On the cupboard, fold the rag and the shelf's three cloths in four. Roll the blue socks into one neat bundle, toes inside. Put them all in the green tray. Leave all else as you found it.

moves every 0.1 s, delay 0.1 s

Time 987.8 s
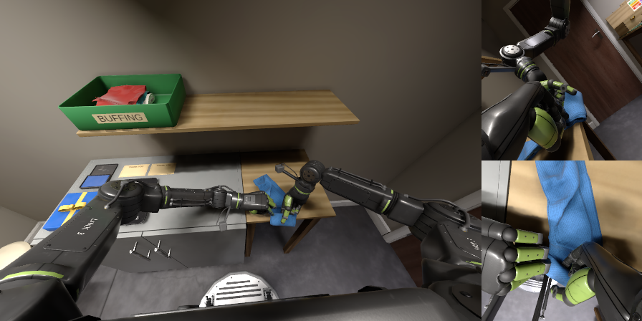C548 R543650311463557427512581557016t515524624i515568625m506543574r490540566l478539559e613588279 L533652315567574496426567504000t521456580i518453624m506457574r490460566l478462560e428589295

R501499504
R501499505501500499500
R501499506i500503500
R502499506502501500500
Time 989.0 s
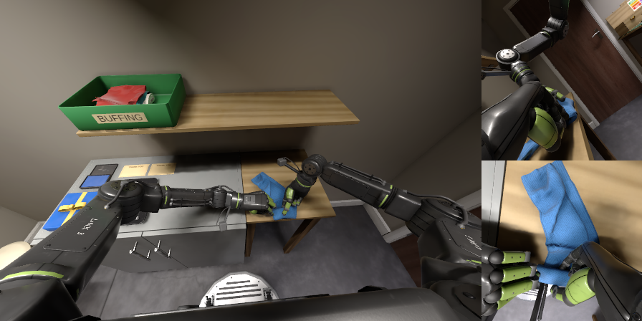C548 R546650319463562431513577562017t515524624i515570625m506543574r490540566l478539559e613587281 L533652315567574496426567504000t521456580i518453624m506457574r490460566l478462560e428589295

R501492502507500500500
R501488501510501500500t500499500 L499500499
R502485500512501500500t500498500i500499500 L499501499
R502483500514501500500 L500501499
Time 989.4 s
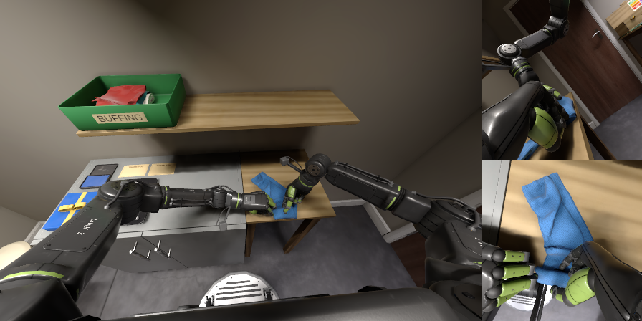C548 R547647321462569438514571569019t515523624i515573625m506543574r490540566l478539559e616585278 L533652315567574496426567504000t521456580i518453624m506457574r490460566l478462560e428589295

R501484499515501500500i500499500 L500501499
R500486498515501500500i500501500
R500489498515501500500t500498500i500502500 L499500499
R500492497514500499500
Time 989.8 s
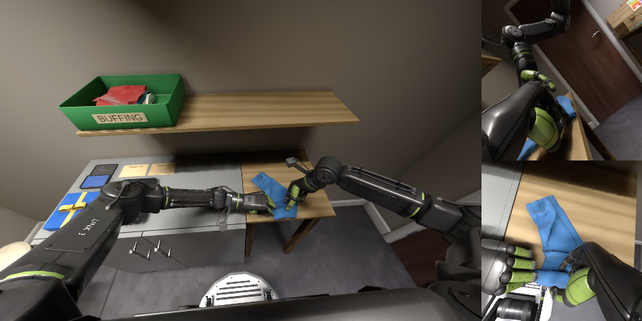C548 R548642322462580453515556582020t515522624i515572625m506543574r490540566l478539559e621580273 L533653315567574496426567504000t521456580i518453624m506457574r490460566l478462560e428590295

R499494495514499499500t500497500i500502500
R499496493514499499500
R500496492515499499500t501497500i500502500
R500496491516499498500i500502500
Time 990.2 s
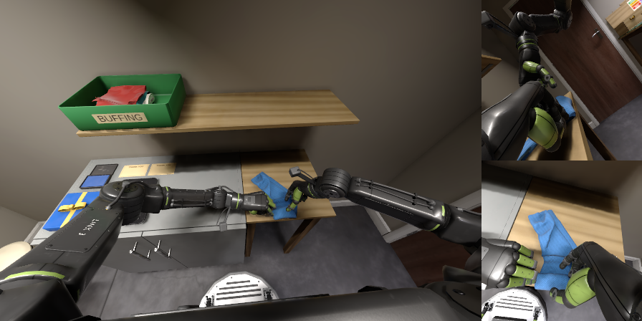C548 R548639321463589474515534593024t515519624i515574625m506543574r490540566l478539559e625578267 L533653315567574496426567504000t521456580i518453624m506457574r490460566l478462560e429590295

R499496490516499498500t500497500i500503500
R499497489516499498500i500502500
R499497488516499498500t500498500i500502500
R499497488516498498500
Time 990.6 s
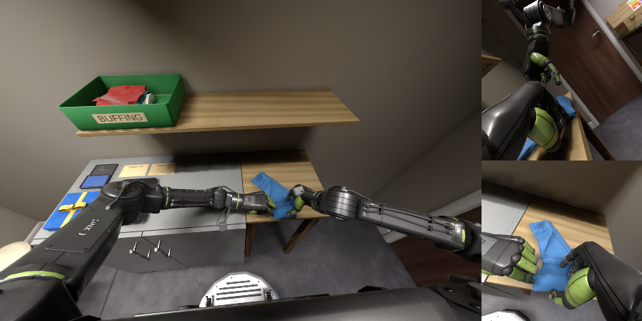C548 R549638318467594496515509598029t515516624i515577625m506543574r490540566l478539559e628576260 L533653315567574496426567504000t521456580i518453624m506457574r490460566l478462560e428590295

R500498488516498498500t500497500i500503500
R500498489515499498500t500498500i500502500e503500489
R499498489514499498500t500497500i500503500e502501492
R499498490513498498500
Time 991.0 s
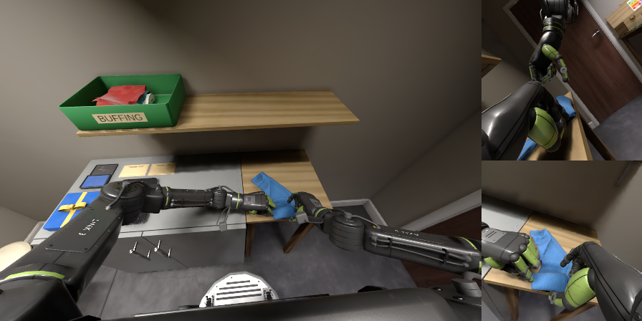C548 R549638314469594518512485598033t515514624i515580625m506543574r490540566l478539559e630576254 L533653315567574496426567504000t521456580i518453624m506457574r490460566l478462560e429590295

R500499491512499498500t500497500i500502500
R500499492510499498500t500498500
R499499493508499498500t500497500i500502500
R499499495505499499500t500498500i500502500
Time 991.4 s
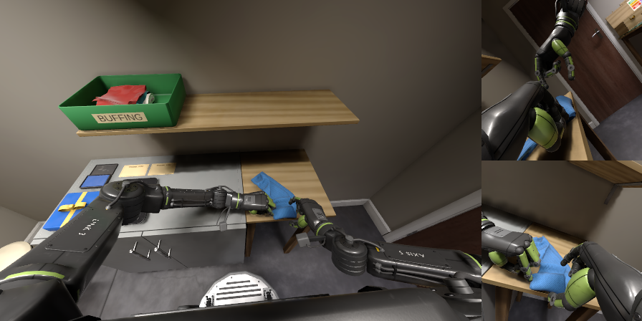C548 R550637311472590534509468594036t515511624i515582625m506543574r490540566l478539559e630577251 L533653315567574496426567504000t521456580i518453624m506457574r490460566l478462560e428590295

R499499497503500499500
hold
hold
R499499497502499500500i500501500
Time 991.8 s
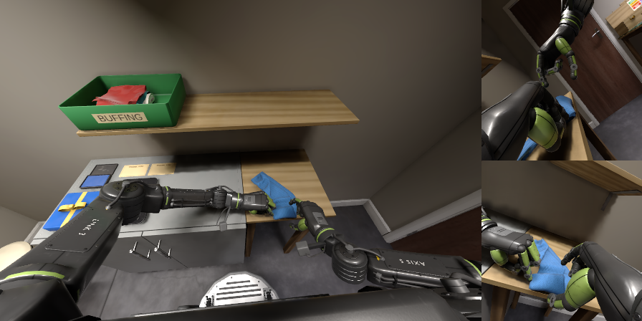C548 R550637310473588538509463592039t515509624i515584625m506543574r490540566l478539559e630578250 L533653315567574496426567504000t521456580i518453624m506457574r490460566l478462560e428590295

R499500495504499500500t500499500
R500503493507499499500
R500504491510499499500i500501500
R499505489512498498500
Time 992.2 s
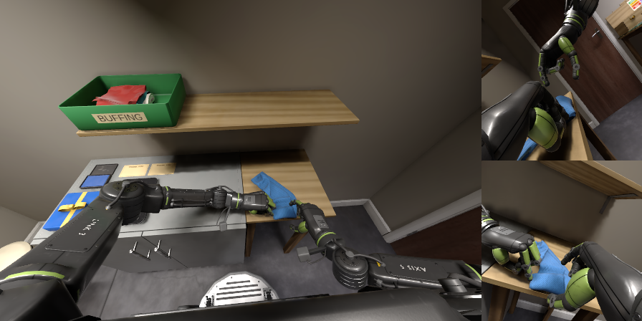C548 R550638309473586543507457590040t515509624i515585625m506543574r490540566l478539559e630579248 L533653315567574496426567504000t521456580i518453624m506457574r490460566l478462560e428590295

R499506489513498498500t500499500i500501500
R499507488514498498500
R499507488515498498500t500499500i500501500
R499508488515497498500
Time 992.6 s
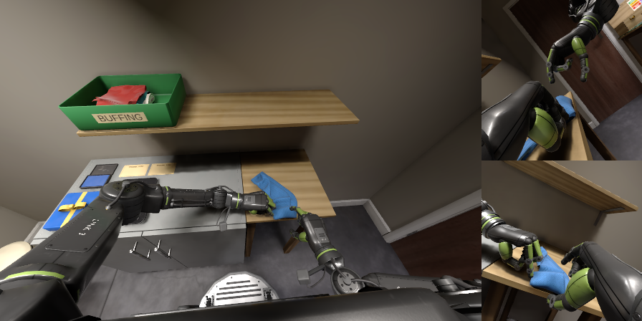C548 R550640305474577559503440580041t515508624i515586625m506543574r490540566l478539559e628584244 L533653315567574496426567504000t521456580i518453624m506457574r490460566l478462560e428590295

R499508490514497498500t500499500i500501500
R498507492513498499500
R498506495511499499500
R499506498509499499500
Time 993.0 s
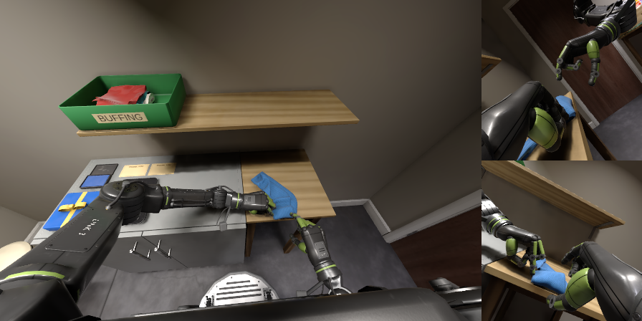C548 R550643302473565571499426567042t515507624i515586625m506543574r490540566l478539559e626590241 L533653315567574496426567504000t521456580i518453624m506457574r490460566l478462560e428590295

R499506501508499499500
R498505505507499500500
R498505507507499500500
R498505508507499500500
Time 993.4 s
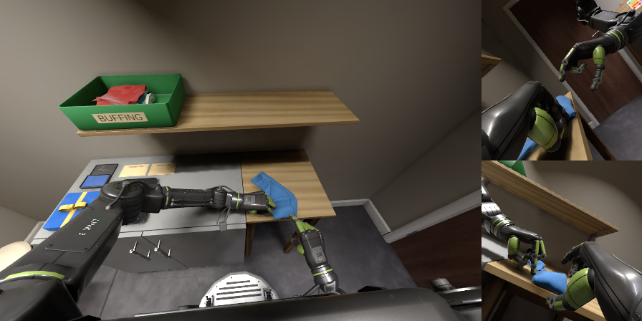C548 R549646302472554580497417555043t515507624i515587625m506543574r490540566l478539559e623595241 L533653315567574496426567504000t521456580i518453624m506457574r490460566l478462560e429590295

R498505508506499499500
R498504509504500499500
R499504509502500500500
R499503508
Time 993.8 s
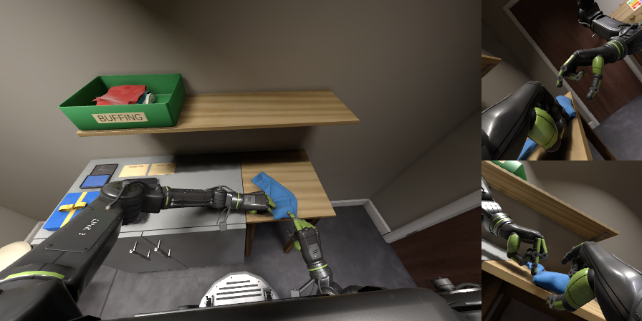C548 R549648307472546584496412547043t515507624i515587625m506543574r490540566l478539559e620599242 L533653315567574496426567504000t521456580i518453624m506457574r490460566l478462560e429590295

R499502508
R498502508
R498502508
R499501508
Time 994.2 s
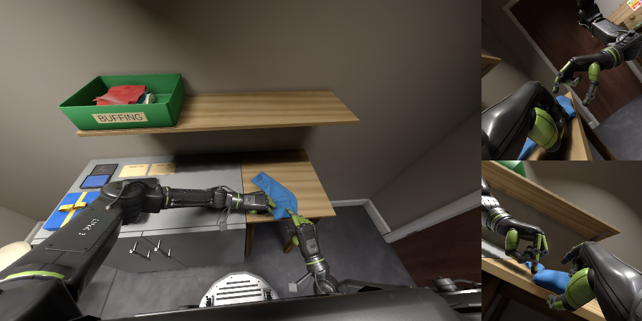C548 R548649310471546584496412547043t515507624i515587625m506543574r490540566l478539559e618600243 L533653315567574496426567504000t521456580i518453624m506457574r490460566l478462560e429590295

R499501507
R498502505
R498503503
R499504501
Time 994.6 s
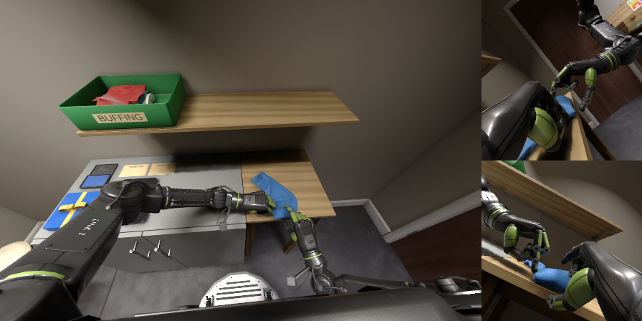C548 R548651314471546584496412547043t515507624i515587625m506543574r490540566l478539559e617602244 L533653315567574496426567504000t521456580i518453624m506457574r490460566l478462560e429590295

R500505500
R499506499
R499507499
R499508499
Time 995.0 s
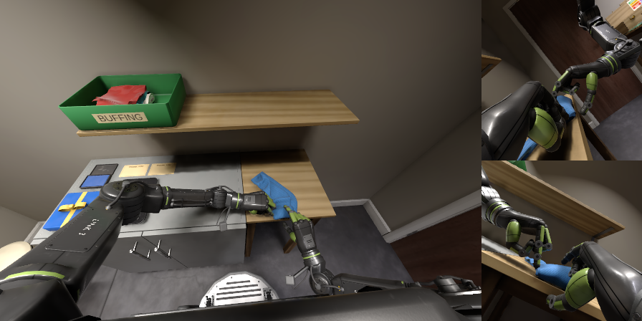C548 R548653315471546584496412547043t515507624i515587625m506543574r490540566l478539559e616603245 L533653315567574496426567504000t521456580i518453624m506457574r490460566l478462560e429590295

R499509499e495505504
R499509499
R500507500
R499505499
